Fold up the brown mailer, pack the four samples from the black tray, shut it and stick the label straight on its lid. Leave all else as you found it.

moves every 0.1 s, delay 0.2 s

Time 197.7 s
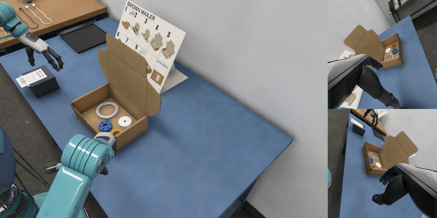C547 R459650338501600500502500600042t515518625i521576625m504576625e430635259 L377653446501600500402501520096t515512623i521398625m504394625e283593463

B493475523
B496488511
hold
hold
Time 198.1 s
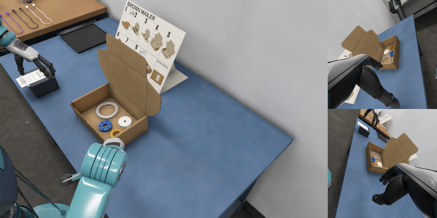C547 R464650335501600500495500600042t515518625i521576625m504576625e441635254 L374653436501600500401501513096t515512623i521398625m504394625e279593447

hold
hold
hold
hold
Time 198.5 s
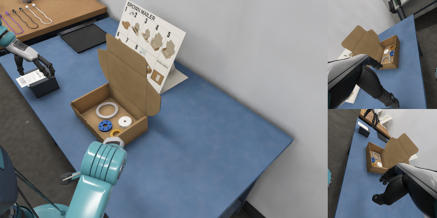C547 R464650335501600500495500600042t515518625i521576625m504576625e440635254 L374653437501600500401501513096t515512623i521398625m504394625e279593448

hold
hold
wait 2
Re505488491
Re510473481
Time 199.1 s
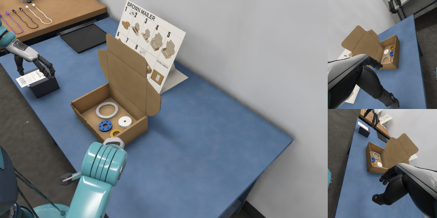C547 R464650335501600500495500600042t515518625i521576625m504576625e441635254 L374653437501600500401501513096t515512623i521398625m504394625e279593447

Re513463478
Re513460480
Re512459483
Re512457486
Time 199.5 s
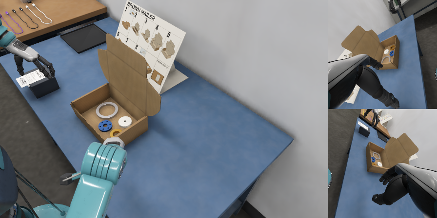C547 R464650335501600500495500600042t515518625i521576625m504576625e446621246 L374653437501600500401501513096t515512623i521398625m504394625e279593447

Re512456491
Re510457492
Re509460497
R500500500e507465498
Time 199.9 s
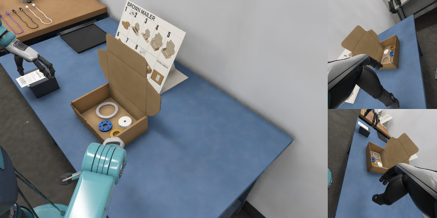C547 R464650335501600500495500600042t515518625i521576625m504576625e450603242 L374653437501600500401501513096t515512623i521398625m504394625e279593447

Re506473501
hold
Re503493501
hold
